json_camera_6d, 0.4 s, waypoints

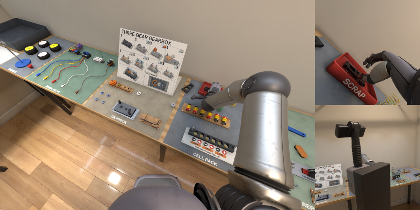R 336 -94 753, 33 0 94, 42 -90 -15, 26, tips 13 19 104, 21 58 105, 6 57 105, -9 34 52. Base. Head 0 56. Camera 619, 0 -56 -83
{"arm": {"position": [0.336, -0.094, 0.753], "rotation": [-0.846, -0.441, 0.301, 0.416, -0.898, -0.146], "gripper": 0.026, "thumb": [0.013, 0.019, 0.104], "index": [0.021, 0.058, 0.105], "middle": [0.006, 0.057, 0.105], "ring": [-0.009, 0.034, 0.052]}, "base": [0.000, 0.000, 0.000], "head": [0.001, 0.976]}

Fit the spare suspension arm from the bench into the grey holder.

{"arm": {"position": [0.336, -0.122, 0.710], "rotation": [-0.845, -0.441, 0.302, 0.416, -0.898, -0.146], "gripper": 0.028, "thumb": [0.013, 0.019, 0.105], "index": [0.020, 0.060, 0.105], "middle": [0.005, 0.059, 0.105], "ring": [-0.009, 0.034, 0.055]}, "base": [0.000, 0.000, 0.000], "head": [0.000, 0.974]}
